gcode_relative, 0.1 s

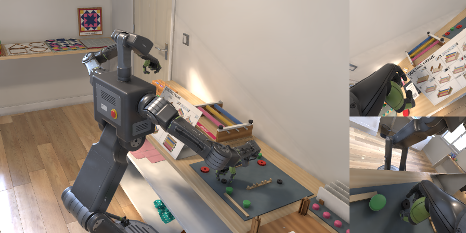R 339 -398 827, -1 0 -100, -53 85 1, 25, tips 15 19 124, 15 74 126, 6 44 74, -10 40 66, -21 39 60. L 400 268 1168, 0 -1 -100, -96 27 0, 16, tips 17 -26 107, 17 -69 108, 6 -44 74, -10 -40 66, -22 -39 60. Base. Camera -839 -1244 1857, 62 65 -44, 74 -67 6

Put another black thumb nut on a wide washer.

T1 G91 G1 X-0.2 Y0.0 Z-2.0
